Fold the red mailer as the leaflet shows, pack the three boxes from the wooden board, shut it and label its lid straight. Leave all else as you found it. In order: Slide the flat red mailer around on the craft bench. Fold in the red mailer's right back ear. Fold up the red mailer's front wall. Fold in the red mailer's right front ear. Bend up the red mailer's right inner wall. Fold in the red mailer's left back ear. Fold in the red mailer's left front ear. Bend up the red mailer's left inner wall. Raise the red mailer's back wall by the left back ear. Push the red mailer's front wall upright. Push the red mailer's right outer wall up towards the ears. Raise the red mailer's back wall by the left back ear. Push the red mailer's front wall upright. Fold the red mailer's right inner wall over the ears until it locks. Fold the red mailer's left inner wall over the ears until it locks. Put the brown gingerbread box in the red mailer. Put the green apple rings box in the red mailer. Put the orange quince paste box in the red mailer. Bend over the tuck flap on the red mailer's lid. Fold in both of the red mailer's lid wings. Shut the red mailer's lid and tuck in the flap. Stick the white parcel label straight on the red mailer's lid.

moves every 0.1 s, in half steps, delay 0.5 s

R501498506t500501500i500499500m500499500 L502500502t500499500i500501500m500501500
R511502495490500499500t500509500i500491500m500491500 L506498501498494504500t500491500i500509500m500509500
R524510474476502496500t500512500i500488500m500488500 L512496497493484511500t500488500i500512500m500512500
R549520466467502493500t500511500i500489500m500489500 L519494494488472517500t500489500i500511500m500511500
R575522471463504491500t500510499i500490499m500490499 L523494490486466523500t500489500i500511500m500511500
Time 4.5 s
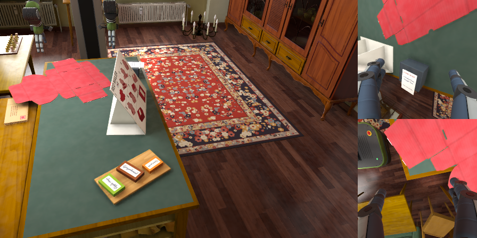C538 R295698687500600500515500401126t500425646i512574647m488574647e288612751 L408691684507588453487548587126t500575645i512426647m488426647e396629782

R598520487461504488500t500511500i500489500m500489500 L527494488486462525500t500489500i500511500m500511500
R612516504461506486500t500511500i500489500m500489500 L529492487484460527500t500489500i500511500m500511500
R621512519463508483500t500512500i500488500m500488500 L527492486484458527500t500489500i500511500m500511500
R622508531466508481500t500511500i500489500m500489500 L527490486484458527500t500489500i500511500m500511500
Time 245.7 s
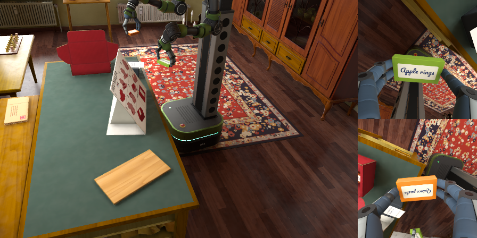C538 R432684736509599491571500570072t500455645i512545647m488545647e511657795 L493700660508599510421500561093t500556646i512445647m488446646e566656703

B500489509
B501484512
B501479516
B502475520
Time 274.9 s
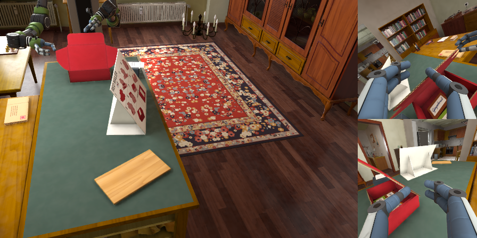C538 R324687646585514450449500414028t500477645i512522646m488522646e278680746 L375659678480509402420556522030t500525646i512478646m488478646e394692802

L621576495519514532500
L622578485521514532500
L623578477521514532500
L615576470519514532500
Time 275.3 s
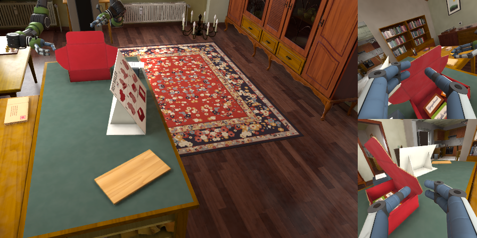C538 R324687646585514450449500414028t500477645i512522646m488522646e278680746 L386659686473506404414544527029t500523645i512478646m488478646e397694807

L608574464519512530500
L592570458518512528500
L576564455516510524500
L551546467
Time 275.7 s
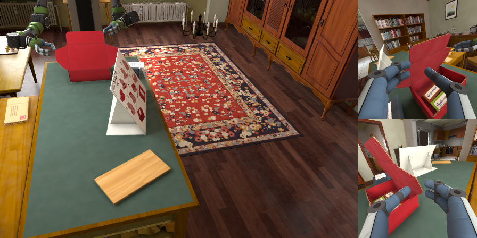C538 R324687646585514450449500414028t500477645i512522646m488522646e278680746 L404671685464511407411525537028t500523645i512478646m488478646e405692805

L528528482507504509500
L512514495
hold
hold
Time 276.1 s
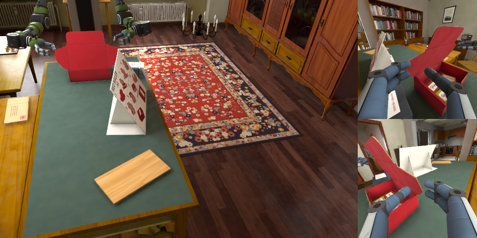C538 R324687646585514450449500414028t500477645i512522646m488522646e278680746 L420682679456513411411507545028t500523645i512478646m488478646e416684795

hold
hold
hold
hold
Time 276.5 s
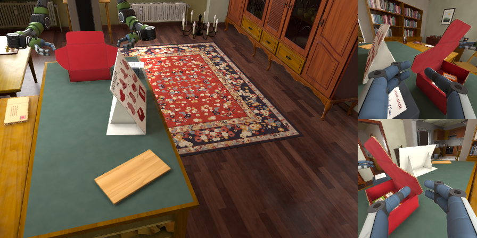C538 R324687646585514450449500414028t500477645i512522646m488522646e278680746 L424687675453514413412500548028t500523645i512478646m488478646e422678789

R501498506 L502502500
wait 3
R522510526503498508500 L482480500498496496500
R542518548507496515500 L462454499495494491500
R566526568512492521500 L442426499493492489500
R581528576514492525500 L430408502491492487500
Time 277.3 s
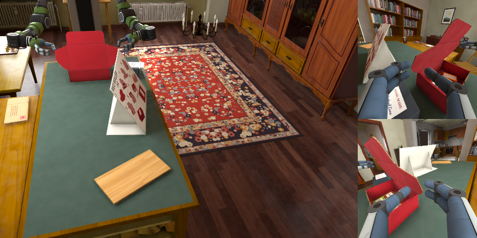C538 R324687646585514450449500414028t500477645i512522646m488522646e278680747 L425687675453514413412500548028t500523645i512478646m488478646e422677788

R597528577517490530500 L424400501491490487500
R611530578517490532500 L418396497491490485500
R619530577519490532500 L415400488491490483500
R621532579519490532500 L411404480490490483500
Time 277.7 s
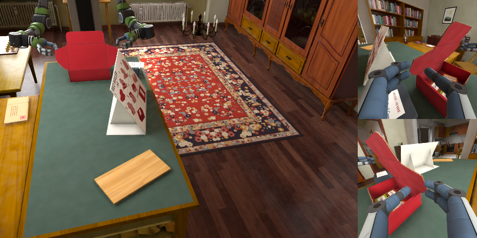C538 R328689651585520452451500413028t500477645i512522646m488522646e280683750 L420681674455514412411504545028t500523645i512478646m488478646e419680790

R619532579519490532500 L409416466488488481500
R615532579519490532500 L408426451488488481500
R608532574517490532500 L407442437488486481500
R598534567516492528500 L412456430490488481500
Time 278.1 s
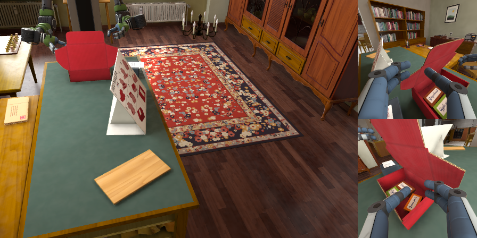C538 R344694663583538459455501411028t500477645i512522646m488522646e287687756 L408666673462514409409513540028t500523645i512478646m488478646e412684792

R574548549512494521500 L422472433490488483500
R547564532507496513500 L435486442491490485500
R522570518 L455506460493492489500
R509564513 L474520480
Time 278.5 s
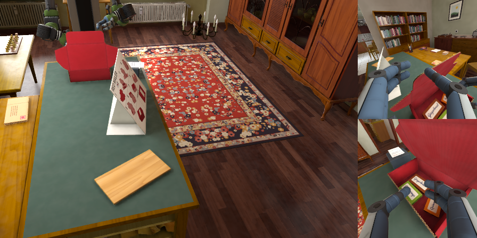C538 R362699675577556468459503409028t500477645i512522646m488522646e295688760 L393653666469512406409525533028t500523645i512478646m488478646e406683788

R503554512 L489532493
R501546512 L498538504500500498500
R499532512 L496534518497502494500
R499518508 L493526532491504489500
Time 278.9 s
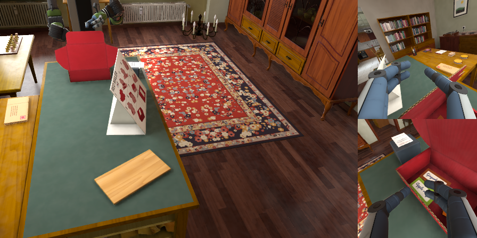C538 R371706681572564473461504408028t500477645i512522646m488522646e299688761 L383650657475510404410533527028t500523645i512478646m488478646e401680783

L491518537485506487500
L491516537485508485500
R499504506 L493514532485506487500
R499502510 L496514526489504487500
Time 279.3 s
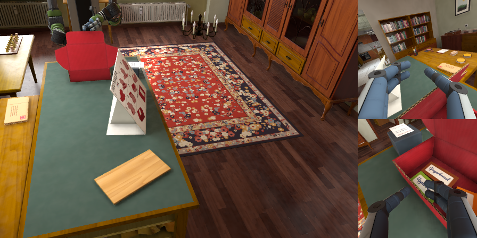C538 R372715682572564473462504408028t500477645i512522646m488522646e299689763 L381654655477510403410535525028t500523645i512478646m488478646e399680783

R496502520m500499500 L496512520491504489500t500501501
R495502528 L497510516493502489500
R493504535 L499510510493500491500
R490504541500498500500 L502512504497498492500
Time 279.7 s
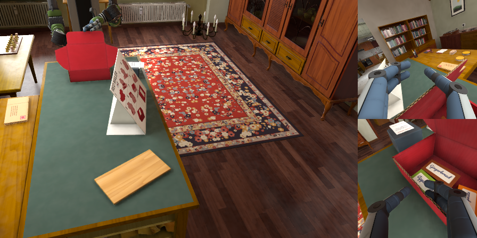C538 R371716683572564473462504408028t500477645i512522646m488522646e298689764 L379656661474504404414544525028t500523645i512478646m488478646e398685788

R488504545 L504518500499496490500
R487504549m500494499 L504524498503496488500
R485504551m500492498 L506534497505494488500
R485506551m500488497 L509544495507492487500
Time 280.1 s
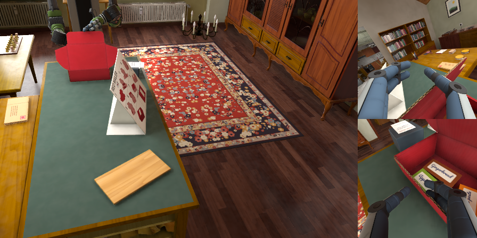C538 R371716686572564473462503408029t500477645i512522646m488524647e297691766 L377657664472501404417550524028t500523646i512478646m488478646e397686791

R485506549m500485497 L511558491509490485500t500504501
R484506547m500482496 L513572487510488481500t500506501
R484508545504504502500i500497500m500479495 L518586484512488477500t500508502
R505506492500500500500i500495499m500476494 L505506494500500500500t500511503i500501500m500501500
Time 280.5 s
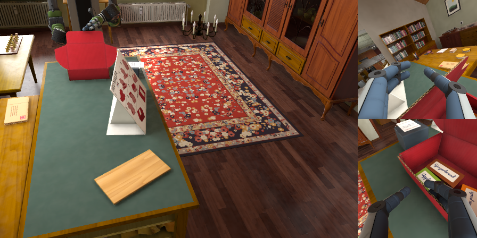C538 R369716691572564474464503407032t500477645i512522646m488530649e296692770 L376656665473502404418553524026t500521645i512478646m488478646e397686791

Rm500477493 L496462496489504507500t500507502
R514496473
Ri500501500m500501501 Lt500499500
Ri500501500m500510504 Lt500497499
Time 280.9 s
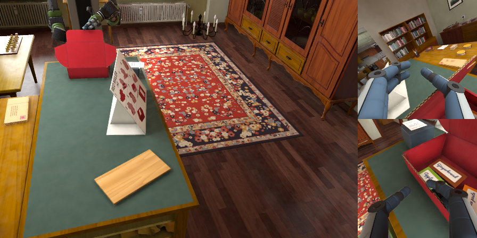C538 R368715697573563475466502406036t500477645i512527648m488535649e295694774 L376657666477508403420555524022t500517644i512478646m488478646e396686791

Rm500512504 L501498506t500496499
L504500502
L501486510500500498500
L500470522501500494500
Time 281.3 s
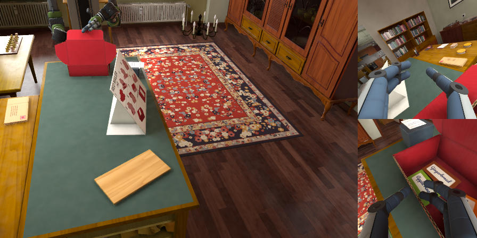C538 R369717695573564475466503406021t500477645i512521647m488509642e295694774 L376657664476507403419554524031t500527646i512479646m488479646e396686791

L495468534499502484500
L495480538501502472500
L492494539501504462500
L492502539504504454500
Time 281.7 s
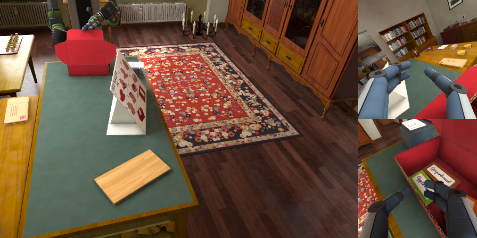C538 R369716695573563475465503406027t500477645i512522647m488521646e295694774 L376656665476506403419554523027t500523646i512479646m488479646e396686791

L490504543505504450500
L490506545503504448500
L488504545503504450500
L490506545500504452500
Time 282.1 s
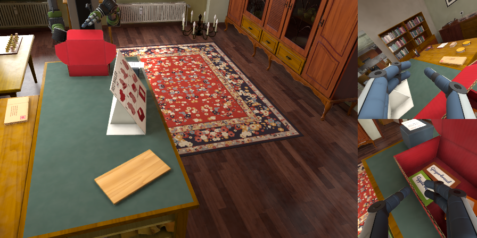C538 R369716695573563475465503406027t500477645i512522647m488521646e295694774 L375652669476508403425561524027t500523646i512479646m488479646e395686791

L488508545500504452500
L490512545501504450500
L488518543503504450500
L490526539504504452500
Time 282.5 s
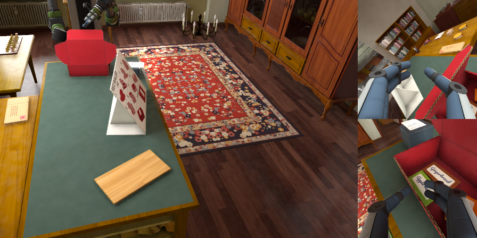C538 R369716695573563475465503406027t500477645i512522647m488521646e295694774 L373653676477516404444579527027t500523646i512479646m488479646e393687791

L493536532506506454500
L496540524508504459500
L499532516507504470500
hold
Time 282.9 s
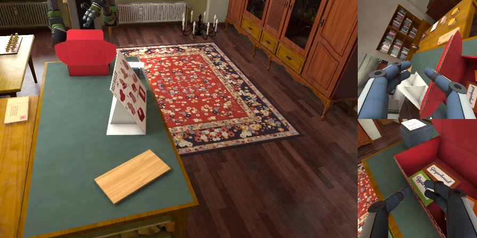C538 R369716695573563475465503406027t500477645i512522647m488521646e295694774 L371654683481523405471591528027t500523645i512479646m488479646e389688793

hold
hold
hold
hold
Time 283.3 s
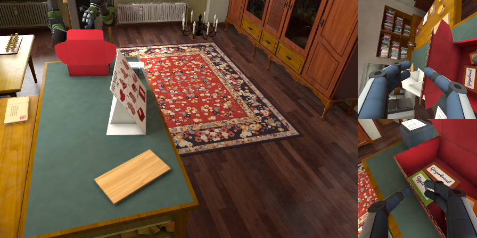C538 R369716695573563475465503406027t500477645i512522647m488521646e295694774 L369660687484530406493595532027t500523646i512479646m488479646e386689795

hold
hold
R502502502
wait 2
R501502506500506500500 L505512488
R503502510502510500500 L506522474500498500500
R503502514502514500500 L507530467
R505502516502514500500 L507530467
R504500518502516500500 L507528468
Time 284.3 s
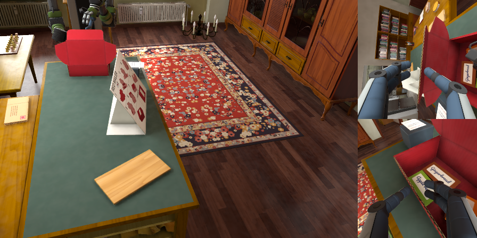C538 R369716695573563475465503406027t500477645i512522647m488521646e295694774 L369661687485531406496594532027t500523645i512479646m488479646e386689796

R504500518502516502500 L507524470
L506518478
hold
hold
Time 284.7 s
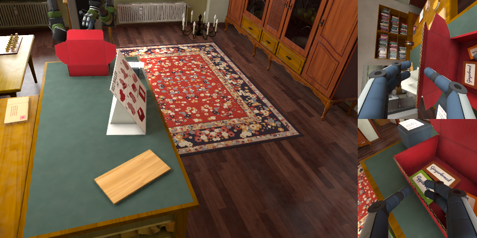C538 R369716696572564472461503408027t500477645i512522647m488522646e294695776 L370664684485532406495594533027t500523646i512479646m488479646e386689795

hold
hold
hold
hold
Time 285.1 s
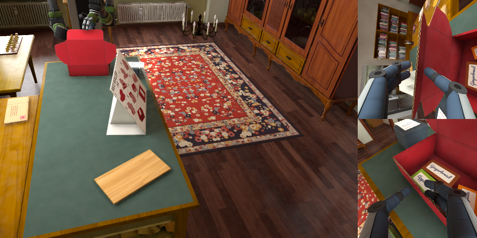C538 R369716698569564467454504411028t500477645i512522647m488522646e293696781 L370667679486532406495594533027t500523646i512479646m488479646e386688794

L502500504
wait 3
Lt500496500i500503500m500504500
Lt500495500i500504500m500505500
Lt500495500i500504500
Lt500495500i500504500m500505500
Lt500495500i500504500m500505500
Lt500495500i500504500m500505500
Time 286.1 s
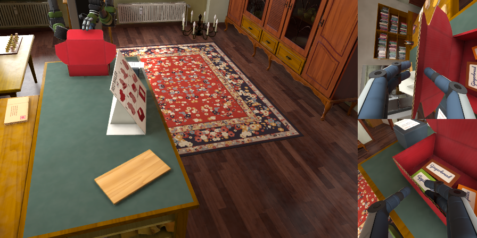C538 R369716698569564467454504412028t500477645i512522647m488522646e293696781 L370667679486532406495594533027t500523645i512479646m488479646e386688794

Lt500495500i500504500m500505500
Rm500501501 Lt500495500i500504500m500505500
Lt500495500i500504500m500505500
Lt500495500i500504500m500505500
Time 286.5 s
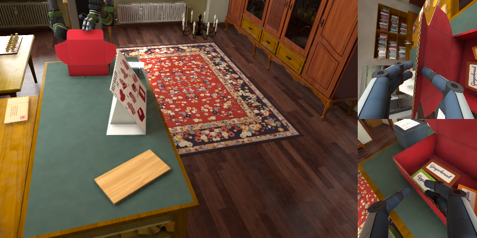C538 R369716698569564467454504412028t500477645i512522647m488522646e293696781 L370667679486532406495594533016t500516646i512483646m488484646e386688794

Lt500495500i500504500m500505500
Rm500499500 Lt500498499i500501500m500501500
Rm500499499 Lt500493496i500505498m500505497
Lt500488493i500509496m500509495
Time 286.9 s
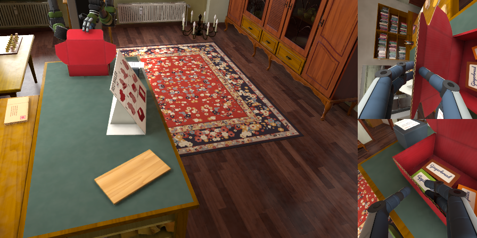C538 R369716698569564467454504412028t500477645i512522647m488523647e293696781 L370667679486532406495594533004t500510646i512489646m488491647e386688794

Rm500499499 Lt500485492i500511495m500512494
Lm500511495
Li500511495
Lt500487494
Lm500511495
hold
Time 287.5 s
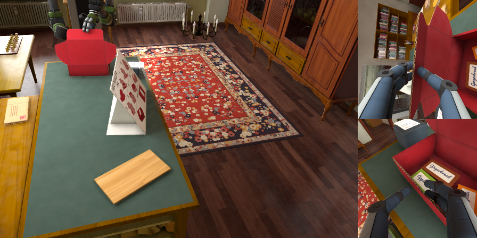C538 R369716698569564467454504412028t500477645i512522647m488522647e293696781 L370667679486532406495594533000t500507645i512490646m488493646e386688794

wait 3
R502502504 L504502504
R501502506 L502504504
R499502508500498500500 L502508502500498500500
R499500508 L502508498498496500500
R497500508500496500500 L503512492496496500500
R495502510500494500500 L503512486494494499500
R495502510500494500500m500499500 L506516482488494499500
R495502510500494500500 L506516478484494497500
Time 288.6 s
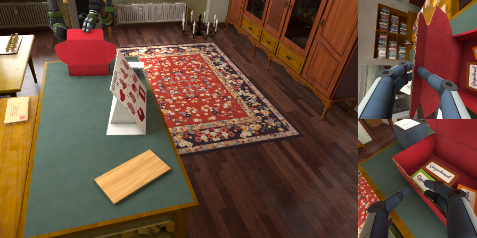C538 R369716699569564467454504411028t500477645i512522647m488522646e293697781 L370668679486532406495594533000t500507645i512491646m488493646e386689794

R495502512 L508520477482494496500
R493502511500494500500 L508522477482494496500
R493502511m500497500 L510526475482494496500
R493502509500494500500 L511526473480494496500t500488494m500513494
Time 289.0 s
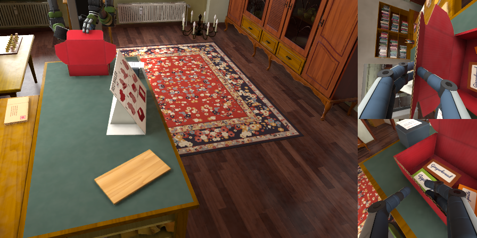C538 R369716699570564468456504410028t500477645i512522647m488523647e293697781 L370669677488530405495595530000t500507645i512491646m488493646e386689795

R495502510m500496499 L513528471482494496500
R495502512502494500500 L513530473482494496500
R495502510 L512530475484494497500
R495502510500496500500m500496499 L512528477486496497500
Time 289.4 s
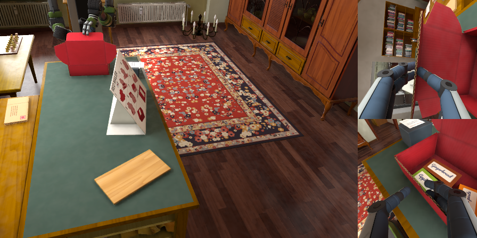C538 R368716701571564470459504409029t500477645i512522647m488524647e293697781 L371670674491521403496598521000t500507645i512491645m488492646e385690797

L512524481490496497500
R497502508500498500500 L509522485492496497500
Rm500496499
hold
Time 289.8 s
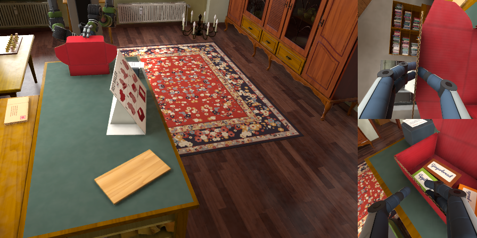C538 R367716702572564473461504408028t500477645i512522647m488523647e292697781 L372673669495511401497599511000t500507645i512492645m488492646e385691800

hold
hold
L503498510510502503500t500491496i500506498m500511496
Rm500496498 L500488518516502505500t500497499i500502500m500504499
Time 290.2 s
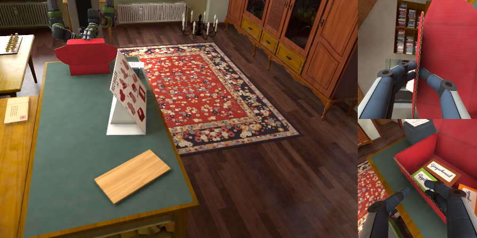C538 R366716703572564474463504407028t500477645i512522647m488522647e292697781 L374676665497504400499600504000t500507645i512492645m488492646e385692801

L498476526522502506500t500501500i500499500m500499500
L497472530526502506500t500502500i500498500m500498500
Rm500498499 L495468534528502507500t500503500i500497500m500497500
L495466536528502507500t500504500i500496500m500496500
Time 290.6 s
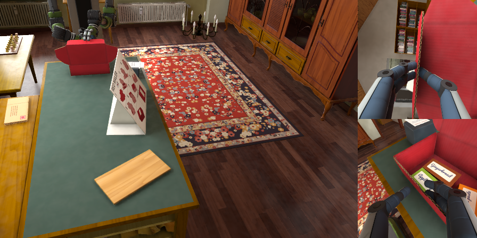C538 R366716703572564474463504407028t500477645i512522647m488522647e292697781 L374676665497504400499600505000t500507645i512492645m488492646e385692801

Rm500499500 L494466540526502506500t500513500i500487500m500488499
R502498500 L492466545522502506500t500512500i500486500m500488499
R507486495m500501501 L490460563518500506500i500492500m500492500
R509470491500502500500m500502501 L491458579511500507500i500498500
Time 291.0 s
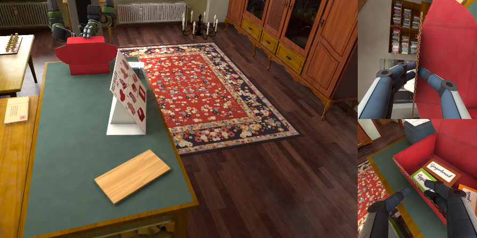C538 R366716703572564474463504407027t500477645i512522647m488520646e292697781 L373673669496515401497599515002t500509645i512489646m488489647e385691799

R509442491 L519462578508500519500t500502500
R503422492498504500500 L550474563507502531500
R483420486494504495500 L579486539506502541500
R460430474491506489500 L590498522506502545500
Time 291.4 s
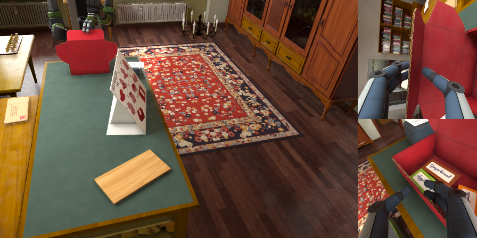C538 R366716703572564474463504407026t500477645i512522647m488520646e292697782 L372668675495528404494596528025t500520645i512477646m488479646e385689794

R434448452486508481500 L591506510508502547500i500501501
R416460430484510474500 L588510502508502547500
R409468413482510472500 L585512498510502549500
R410470403482510472500 L581518497510502549500
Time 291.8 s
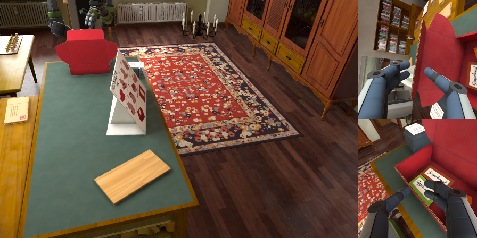C538 R366705701572564473462504408027t500477645i512522647m488521647e293696778 L376662686490532406481592533029t500523645i512477646m488477646e388690796

R411472397482510472500 L577522495510502549500
R413474396484512472500 L573526495510502549500
R411474397484512472500 L567530494510502549500
R411472399482512472500 L561534494510502549500
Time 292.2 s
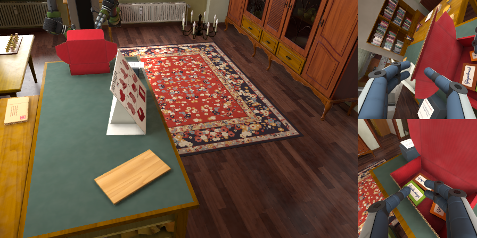C538 R355698691578552465458502409027t500477645i512522647m488521647e289695776 L389663687481533407459583538028t500523645i512478647m488477646e397689796

R412472406482512474500 L555538491510502549500
R418474412484510476500 L551540491510502547500
R425476419486510479500 L549542488510502547500
R436480428488508481500 L547546488510502547500
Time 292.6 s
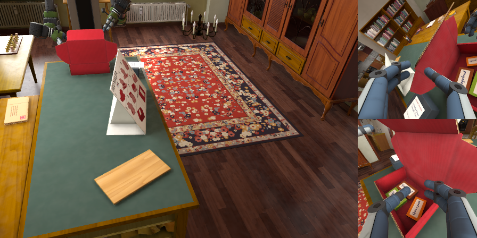C538 R343693677582539458454501411027t500477645i512522647m488521647e286694771 L399666686473532409442570542028t500523645i512478647m488477646e403688796

R454486450491506485500 L547548486510502549500
R476492474 L548550484510502549500
L550548480510502547500
L552548479510502547500
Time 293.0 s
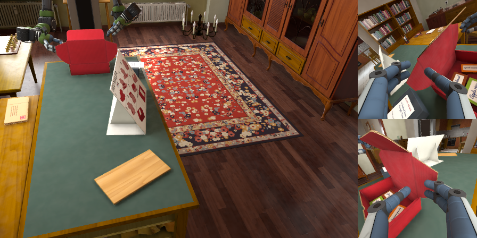C538 R327688660584521450449500414027t500477645i512522647m488521647e280689760 L408672684463528412425547547028t500523645i512478647m488477646e410687796

L554544477508502545500
L552540479508500539500
L538528483506500527500
L523516492
